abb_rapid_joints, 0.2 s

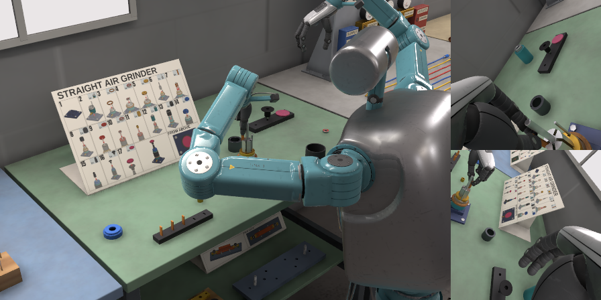R joints 144 68 -78 94 116 -95 -7, 491 -329 292, 0 0 -100, 70 71 0, 57, tips 15 11 124, 24 82 125, 6 83 125. L joints 107 35 -62 116 80 -81 33, 515 46 149, 2 -6 -100, -67 74 -5, 0, tips 15 -41 124, 17 -53 125, 6 -45 63. Torso joints 115. Base. Camera -268 1244 861, 51 -72 -48, -82 -57 -1
T_ROB_R: MoveAbsJ [143.8,67.8,-78.3,94.1,116.5,-94.8,-7.4], vmax, fine, tool0;
T_ROB_R: g_MoveTo 56.9;
T_ROB_R: Set_thumb [15.4,10.8,124.5];
T_ROB_R: Set_index [24.2,82.5,125.0];
T_ROB_R: Set_middle [6.3,83.1,125.3];
T_ROB_L: MoveAbsJ [107.4,34.7,-61.8,116.4,80.1,-80.6,33.2], vmax, fine, tool0;
T_ROB_L: g_MoveTo 0.0;
T_ROB_L: Set_thumb [15.2,-40.6,123.9];
T_ROB_L: Set_index [16.9,-53.4,125.2];
T_ROB_L: Set_middle [6.3,-44.8,62.6];
Set_torso [115.2];
Set_base [0.0,0.0,0.0];

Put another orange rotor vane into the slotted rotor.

T_ROB_R: g_MoveTo 57.3;
T_ROB_R: Set_thumb [15.4,10.6,124.5];
T_ROB_R: Set_index [24.1,82.9,125.5];
T_ROB_R: Set_middle [6.3,82.9,125.3];
T_ROB_L: MoveAbsJ [107.1,34.7,-61.9,116.5,79.8,-80.4,33.2], vmax, fine, tool0;
T_ROB_L: g_MoveTo 0.3;
T_ROB_L: Set_thumb [17.0,-51.1,120.2];
T_ROB_L: Set_index [18.2,-44.3,122.2];
T_ROB_L: Set_middle [6.3,-44.8,62.4];
Set_base [0.0,0.1,0.0];
